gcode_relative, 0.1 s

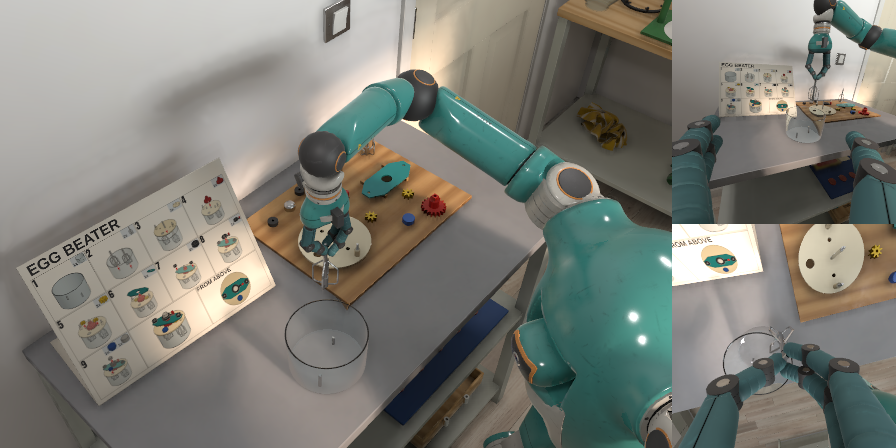R 480 -236 231, -3 -8 -100, -87 -48 6, 0, tips 0 -6 144, 12 8 146, -12 3 144. L 454 196 197, 36 -93 -7, -93 -37 0, 126, tips 0 75 145, 12 -74 147, -12 -74 147. Base. Camera 572 609 1170, -9 -69 -72, -99 13 0

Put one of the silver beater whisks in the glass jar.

T1 G91 G1 X4.5 Y23.8 Z-0.7 A-0.3 B0.2 C1.1 S0.0
